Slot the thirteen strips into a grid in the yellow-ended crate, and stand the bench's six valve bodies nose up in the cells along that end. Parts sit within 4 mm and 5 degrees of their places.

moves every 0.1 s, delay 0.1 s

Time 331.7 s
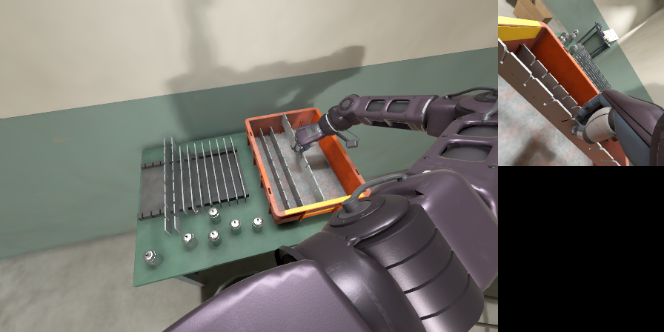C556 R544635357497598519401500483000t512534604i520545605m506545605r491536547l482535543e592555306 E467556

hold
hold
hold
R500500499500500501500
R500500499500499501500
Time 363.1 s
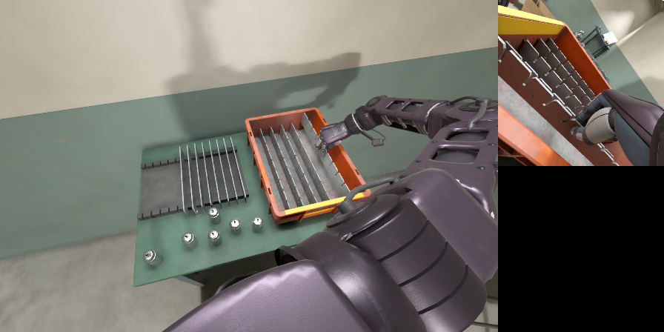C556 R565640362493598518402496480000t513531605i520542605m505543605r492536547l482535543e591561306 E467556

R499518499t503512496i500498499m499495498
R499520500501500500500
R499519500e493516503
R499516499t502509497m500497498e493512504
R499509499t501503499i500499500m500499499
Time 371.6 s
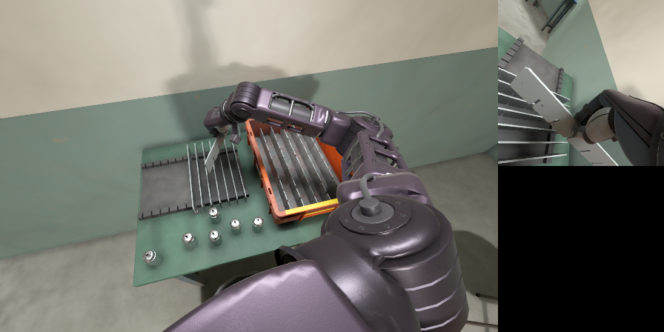C556 R482617361507597523407498536000t512533605i520544606m505545605r492535548l482535543e563582321 E467556

R541499523502519500500
R541500523502519500500
R540500523502519501500
R540500523502519501500
R541500524501519500500
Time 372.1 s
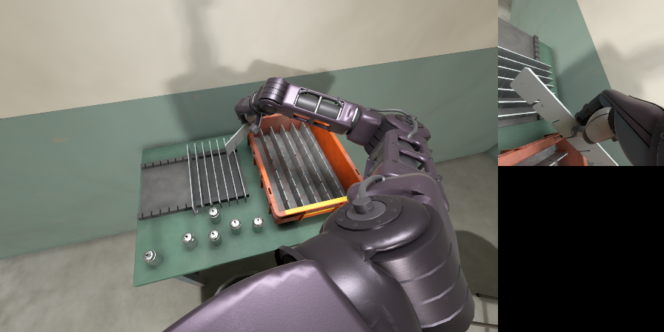C556 R504617374513597522425495566000t512533605i520544606m505545605r492535548l482535543e575577317 E467556

R541499524501519500500
R540499523502518500500
R540499523502518500500
R538500522502518500500
R530500518501514500500
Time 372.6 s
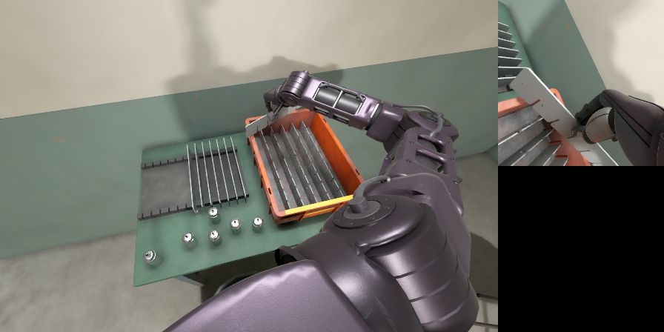C556 R525617386519596519450493587000t512533605i520544606m505545605r492535548l482535543e580573314 E467556

R521500512501510500500
R510499505
R503499501500502500500
hold
hold
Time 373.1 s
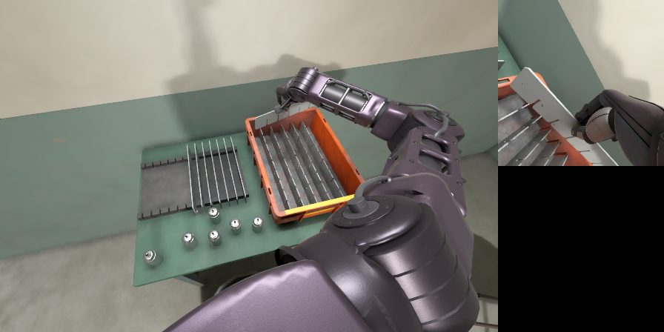C556 R531617390520596517459492591000t512533605i520544606m505545605r492535548l482535543e580572314 E467556

R499506499499500501500
R500514499498500503500
R500521499498502503500
R500524499499505502500
R499527500500509501500
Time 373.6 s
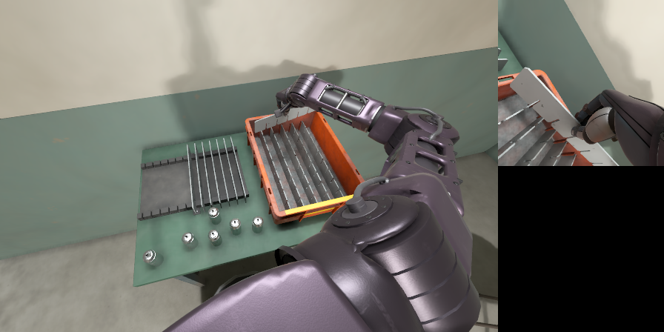C556 R531625389517597514462493592000t512533605i520544606m505545605r492535548l482535543e579576313 E467556

R498527501500513500500
R498522502500513500500
R498515501501511500500e489511502
R499512500501507500500
R500513499
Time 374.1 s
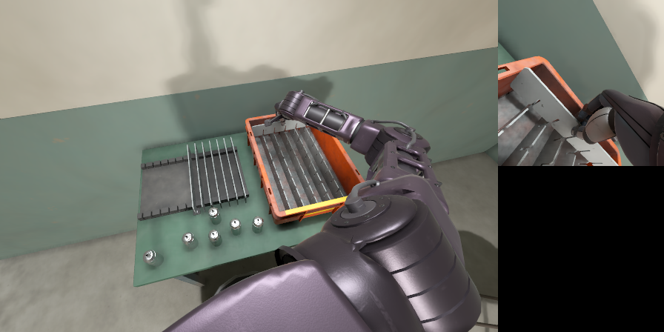C556 R531637390519597511481492598000t512533605i520544606m505545605r492535548l482535543e574584314 E467556

R500516499
R500517499
R499516499
R499513499
R499507499
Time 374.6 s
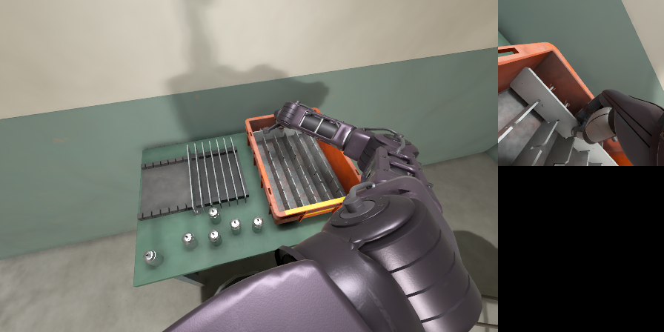C556 R531645390519597511481492598000t512533605i520544606m505545605r492535548l482535543e571588313 E467556

hold
hold
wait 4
R500498499
hold
hold
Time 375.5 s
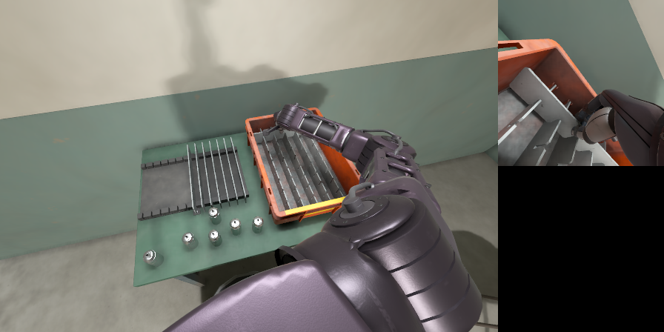C556 R531645390519597511481492598000t512533605i520544606m505545605r492535548l482535543e571588313 E467556

hold
R499505499
R499510499m500497499r500501499
R499513498501500500500
R500512498t501508497i499496498
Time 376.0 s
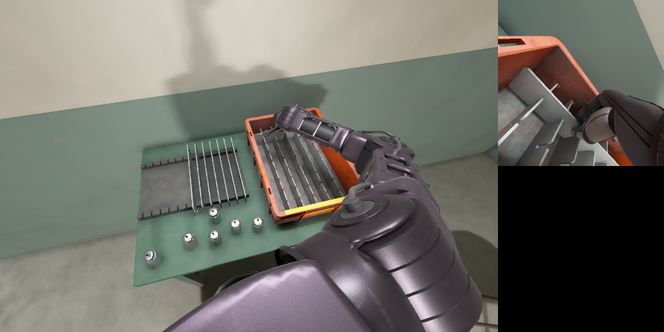C556 R531648390519597511481492598000t512533605i520544606m505545605r492536547l482535543e570590313 E467556

R499507499t500502499i500498499m500499499
Rt500499500i500501500m500501500r500499501
Rt500497500i500503500m500503500
R500500499t500495500i500505500m500505500
Rt501493500i499509500m500507500r500498502l500500502
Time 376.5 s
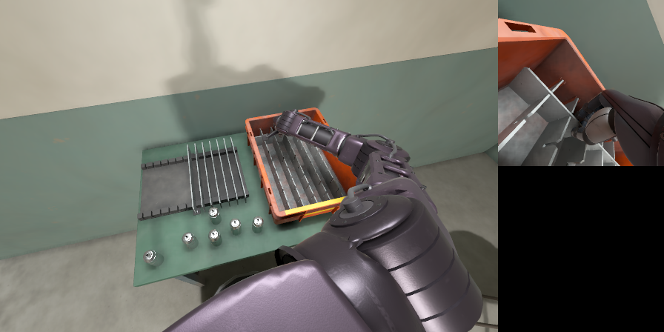C556 R531651390519597512481492598003t512531604i520546606m505547606r492535548l482535543e570591312 E467556

Rt501496500i500507500m500505500r500499505l500499503
Ri500504500l500498505
Rr500500503
Rr500499502l500500502
Rr500500502l500500501
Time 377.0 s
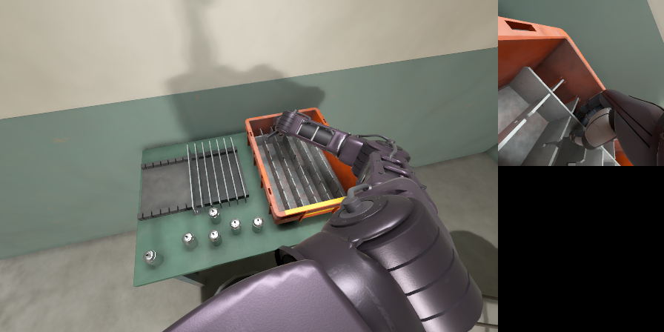C556 R531651390519597512481492598014t513526604i520553606m505553605r492533554l482533548e570591312 E467556

Rl501500501
Rr500500502l501500502
R499498499
R499489499l500500501
R499476499
R499461499
R498451498500499500500
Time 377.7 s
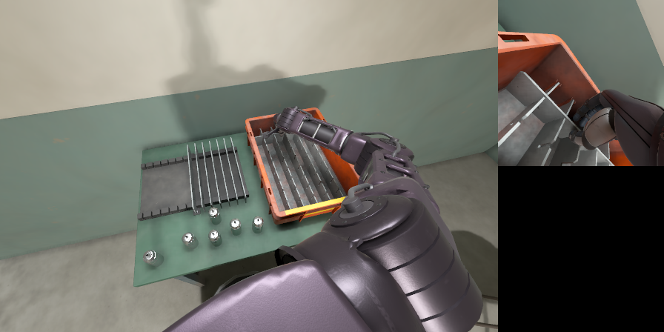C556 R531644390519597512481492598014t513526604i520553606m505553605r492533556l482533550e572587313 E467556

R493452495500496500500
R486461490500492499500
R478477486499487499500
R474490483499483499500
R471498481499481499500
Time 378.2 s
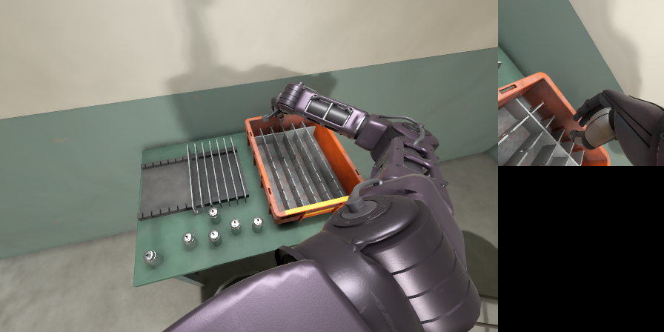C556 R525626386518597514467492594014t513526604i520553606m505553605r492533556l482533550e576580314 E467556

R470501480499480499500
R469501480499480500500e499498502
R469501480499481500500
R470501480499481499500
R469501480499480499500
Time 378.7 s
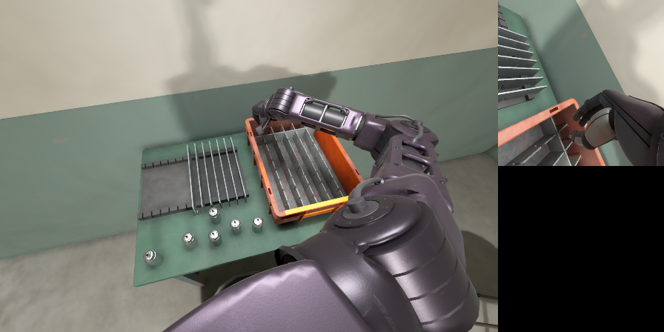C556 R509626376514597519437494577014t513526604i520553606m505553605r492533556l482533550e575580315 E467556

R469501479499480499500
R469501480499480499500
R469501480499480499500
R470501480499480500500
R470501480499481500500
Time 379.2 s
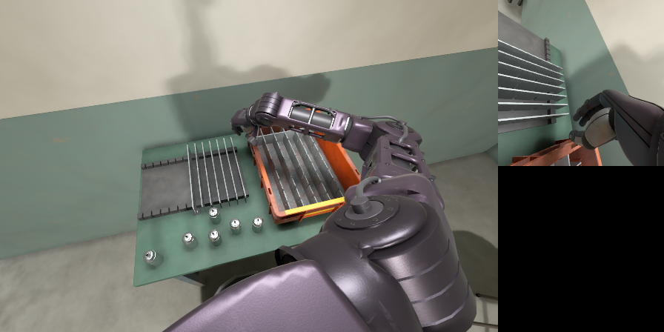C556 R493627366509597522413497549014t513526604i520553606m505553605r492533556l482533550e569582318 E467556

R469501480499481499500
R469501480499480499500
R469501480499480499500
R471502480500481499500
R470504480500481499500
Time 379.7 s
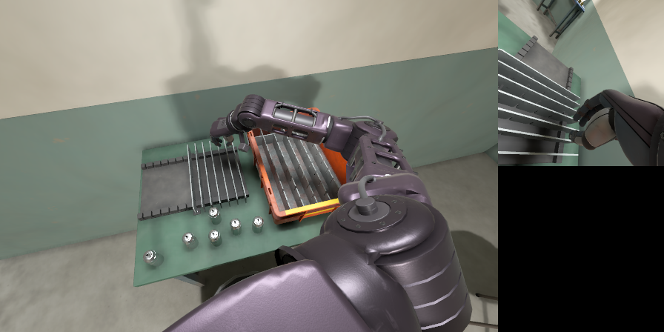C556 R477627356502597522401499516014t513526604i520553606m505553605r492533556l482533550e560586321 E467556

R467509479499482499500
R464513477499483500500
R462520475499485500500
R461525474500487499500
R468522479500491499500
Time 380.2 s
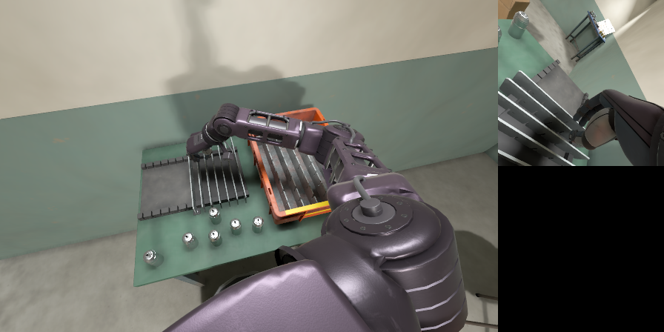C556 R459635345497598521401500485014t513526604i520553606m505553605r492533556l482533550e544592323 E467556

R477516485500494500500
R489508492
R497502496500499500500
hold
hold
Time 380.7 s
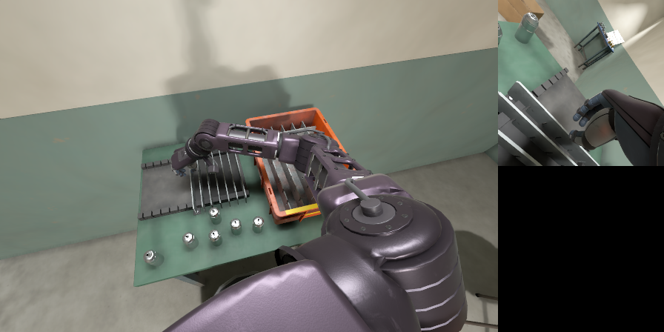C556 R451641340496598520403501477014t513526604i520553606m505553605r492533556l482533550e539595322 E467556

R499506499
R499512500
R499518500
R499520499
R499519499500500501500
